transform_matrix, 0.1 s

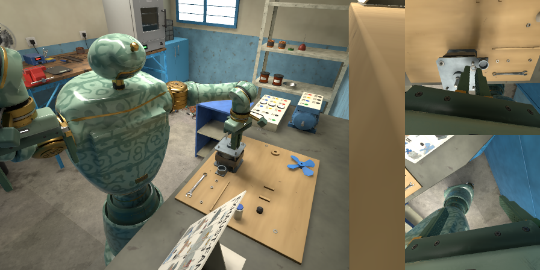R 318 -278 316, 0 0 -100, 0 -100 0, 110. L 401 291 144, 0 1 -100, 2 -100 -1, 12. Base. Camera 777 -272 633, -59 59 -56, 69 72 3
right matrix: 1.000 0.000 -0.002 0.318 0.000 -1.000 0.000 -0.278 -0.002 0.000 -1.000 0.316; gripper: 0.110
left matrix: 1.000 0.020 0.001 0.401 0.020 -1.000 0.006 0.291 0.001 -0.006 -1.000 0.144; gripper: 0.012
base: 0.000 0.000 0.000

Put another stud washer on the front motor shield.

right matrix: 1.000 0.001 -0.001 0.318 0.001 -1.000 0.000 -0.278 -0.001 0.000 -1.000 0.316
left matrix: 1.000 0.020 0.000 0.402 0.020 -1.000 0.007 0.290 0.000 -0.007 -1.000 0.143; gripper: 0.009
